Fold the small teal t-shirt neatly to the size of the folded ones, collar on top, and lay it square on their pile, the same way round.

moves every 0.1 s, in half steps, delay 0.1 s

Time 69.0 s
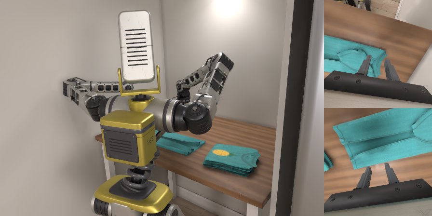C518 R522633580500600500424500565039e559546527 L446636602500600500424500565038e380572575

R506500497500502500500 L506500501 B500500507
R507500495 L508500502500502500500 B500500508
R507500495500502500500 L510500503500502500500 B500500509
R510500494498504499500 L512500502500504500500 B500500510
R513500493500504500500 L515500501500504500500 B500500512
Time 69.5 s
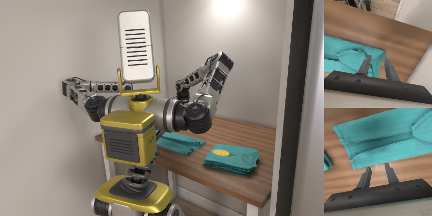C518 R521633580500600500423500564039e559545529 L445636602500600500423500564038e379571574

R513500493500504500500 L517500502500504500500 B500500513
R516500493500504500500 L519500503500504500500 B500500514
R516500491500506500500 L520500504500506500500 B500500515
R519500490500506500500 L522500505500506500500 B500500516
R519500490500506500500 L525498505501506498500 B500500516
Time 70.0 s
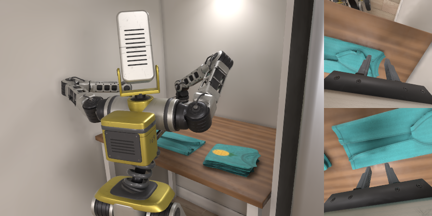C518 R520633581500600500423500564039e560544531 L444636601500600500423500564038e379570572

R520500488500506500500 L527500506501506498500e523486513 B500500517
R522500489500506500500 L527500506500506500500e524490515 B500500517
R524500490500506500500 L527498508500506500500e525494516 B500500518
R525500488500506500500 L528502506500506500500 B500500518
R523500487500506500500 L528500506500506500500 B500500518
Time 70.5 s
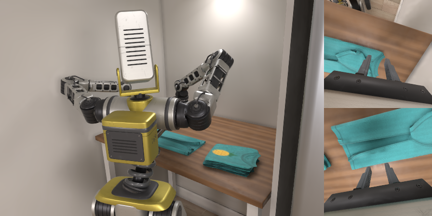C518 R520633581500600500422500563039e561543533 L443636602500600500422500563038e379568570

R523500487500508500500 L529498505500508500500 B500500517
R523500487498508499500 L528500506500508500500 B500500517
R523500487498508499500 L528502506500506500500 B500500517
R523500487500506500500 L528500506500506500500 B500500517
R522500489500506500500 L528500506500508500500 B500500516
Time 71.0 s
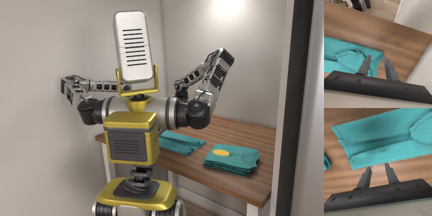C518 R520633581500600500422500563039e562542535 L443636602500600500422500563038e381567568

R523500487500506500500 L527500506500508500500 B500500515
R522500489500506500500 L527500506500506500500 B500500513
R522500489500506500500 L525500505500506500500 B500500513
R519500490500506500500 L523500504501506498500 B500500512
R516500491500506500500 L520500504501504498500 B500500511
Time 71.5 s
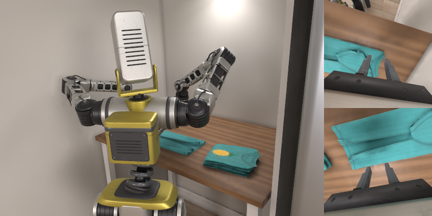C518 R521633581500600500423500564039e564541536 L444636602500600500423500564038e382567567

R514500492500504500500 L519500503500504500500 B500500509
R516500493500504500500 L519500503500504500500 B500500508
R515500494500504500500 L516500504500504500500 B500500506
R510500494500504500500 L514500503 B500500505
R507500495 L511500501500502500500e511492504 B500500504
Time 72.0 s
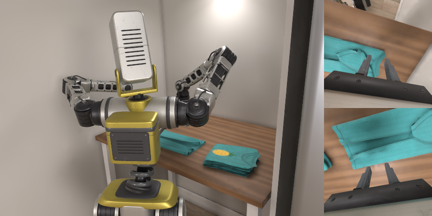C518 R521633580500600500424500564039e565541537 L445636602500600500423500564038e384568567

R506500497 L508500502500502500500
R506500497500502500500 L506498501
R505500498 L506500501500502500500
R504500497 L504500500
L502500501
